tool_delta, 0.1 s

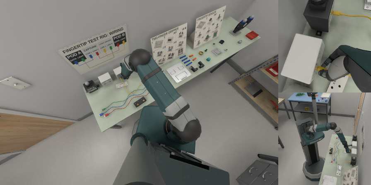R -185 852 493, -76 63 16, 65 71 26, 0, tips 13 39 123, 15 60 125, 6 45 62. Base. Camera 894, 0 93 36, 100 0 0

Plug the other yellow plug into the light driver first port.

R496502499504500487501t507522491i505475490m500500500 B500500500
